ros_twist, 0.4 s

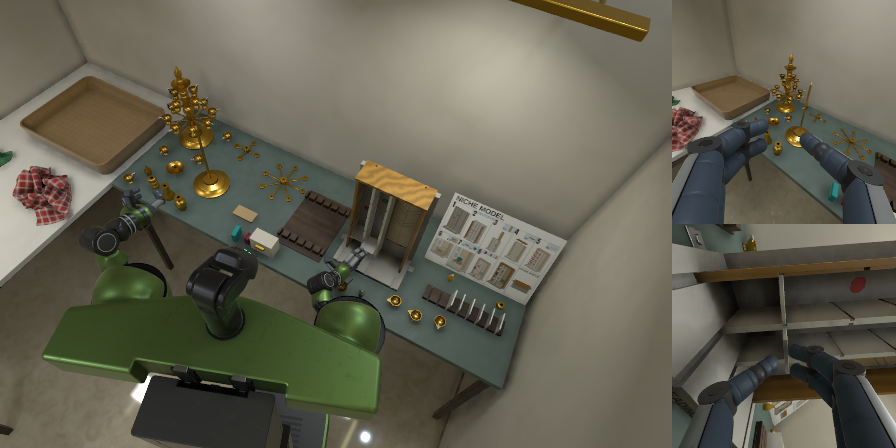R 600 -259 892, 81 -58 1, 0 3 100, 11, tips 0 -15 145, 12 13 147, -12 13 146. L 501 436 1221, 91 25 -35, 26 -97 0, 34, tips 0 26 145, 12 -25 147, -12 -25 146. Base. Camera -217 -183 2276, 56 2 -83, 14 -99 6

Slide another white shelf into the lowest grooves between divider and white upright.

right_twist: {linear: {x: 0.031, y: -0.030, z: -0.016}, angular: {x: 0.06, y: 0.17, z: 0.00}}
right_gripper: {position: 0.012}
right_thumb: {thumb_x: 0.000, thumb_y: -0.002, thumb_z: 0.000}
right_index: {index_x: 0.000, index_y: 0.000, index_z: 0.000}
right_middle: {middle_x: 0.000, middle_y: 0.000, middle_z: 0.000}
left_twist: {linear: {x: 0.000, y: 0.000, z: 0.000}, angular: {x: 0.00, y: 0.00, z: 0.00}}
left_gripper: {position: 0.034}
left_thumb: {thumb_x: 0.000, thumb_y: 0.000, thumb_z: 0.000}
left_index: {index_x: 0.000, index_y: 0.000, index_z: 0.000}
left_middle: {middle_x: 0.000, middle_y: 0.000, middle_z: 0.000}
cmd_vel: {linear: {x: 0.000, y: 0.000}, angular: {z: 0.000}}
